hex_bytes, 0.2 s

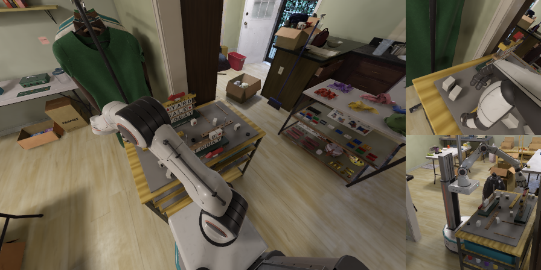R -449 672 588, -19 98 9, 46 1 89, 80, tips 21 16 176, 33 117 178, 9 117 178, -14 57 94, -30 56 85. Base. Head -32 49. Camera 804, 0 75 66, 100 0 0

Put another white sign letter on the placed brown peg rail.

90D91A8B379D85296E68C800800800800800800800800800800800800800800800800800800800800
